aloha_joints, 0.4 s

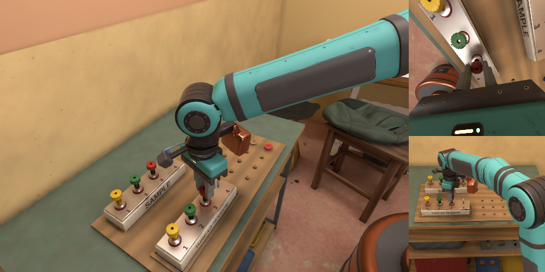R joints -12 16 95 0 69 135, 784 151 822, 0 0 -100, 83 -55 0, 26. Camera 646 530 1279, 27 -76 -59, -95 -30 -4
[-0.206, 0.277, 1.651, -0.002, 1.209, 2.362, 0.23]

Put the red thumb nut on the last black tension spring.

[-0.206, 0.278, 1.651, -0.002, 1.211, 2.922, 0.00]
